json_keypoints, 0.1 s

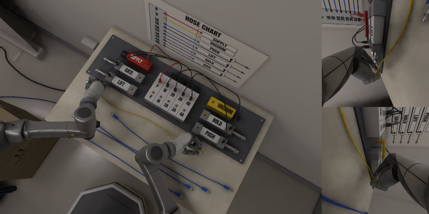R 664 -202 45, 5 -78 -63, 100 2 5, 1, tips 16 37 134, 17 61 135, 7 48 69, -11 45 62. L 673 349 46, 18 75 -63, -98 20 -4, 1, tips 17 -38 133, 17 -62 135, 7 -49 68, -12 -46 60. Base. Camera 529 -104 1087, 20 12 -97, 51 -86 0
{"right": {"points": [658.8, -109.1, 120.7, 653.6, -202.5, 44.7, 675.1, -202.0, 45.7], "thumb": [16.3, 37.0, 134.2], "index": [17.3, 60.8, 135.5], "middle": [7.1, 48.4, 69.1], "ring": [-10.8, 45.3, 61.6]}, "left": {"points": [651.0, 258.2, 121.7, 662.1, 350.9, 45.5, 682.9, 346.7, 46.4], "thumb": [16.5, -38.0, 133.5], "index": [17.3, -62.3, 134.6], "middle": [7.2, -48.7, 68.3], "ring": [-11.6, -46.0, 60.4]}, "base": [0.0, 0.0, 0.000]}

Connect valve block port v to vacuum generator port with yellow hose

{"right": {"points": [658.8, -112.0, 129.9, 654.0, -205.4, 54.0, 674.6, -205.0, 55.0], "thumb": [17.4, 45.7, 132.2], "index": [18.5, 52.6, 132.7], "middle": [7.0, 48.5, 68.7], "ring": [-10.7, 45.4, 61.3]}, "left": {"points": [653.2, 248.5, 129.9, 663.8, 341.5, 54.2, 683.5, 338.0, 55.2], "thumb": [16.6, -43.0, 132.3], "index": [18.2, -56.5, 132.7], "middle": [7.1, -48.7, 68.6], "ring": [-11.6, -46.1, 60.4]}}
